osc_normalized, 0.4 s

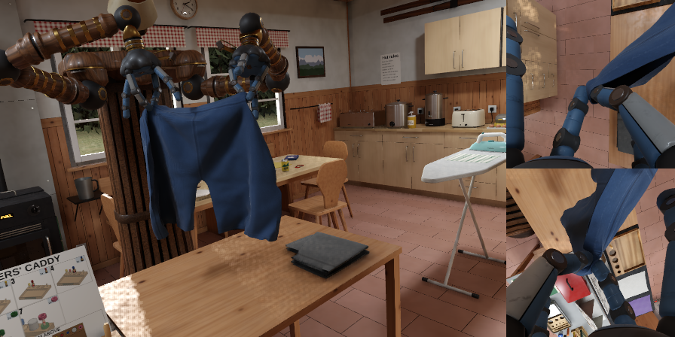R 604 -162 1480, 16 7 -98, 49 -87 2, 0, tips 0 -9 178, 116 0 177, 3 11 177, -116 0 177. L 834 66 1479, 39 -41 -82, -71 -71 1, 0, tips 0 6 180, 124 0 174, 8 -7 182, -115 0 177. Base. Camera 1796 -564 1481, -82 53 -20, 56 82 -10

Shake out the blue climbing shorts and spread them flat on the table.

[-0.261, 0.265, -0.452, -0.009, 0.007, 0.001, 1.00, 0.000, 0.000, 0.000, 0.000, 0.000, 0.000, 0.000, 0.000, 0.000, 0.000, 0.000, 0.000, -0.262, 0.261, -0.448, 0.010, -0.008, -0.002, 1.00, 0.000, 0.000, 0.000, 0.000, 0.000, 0.000, 0.000, 0.000, 0.000, 0.000, 0.000, 0.000, 0.000, -0.004, 0.000]
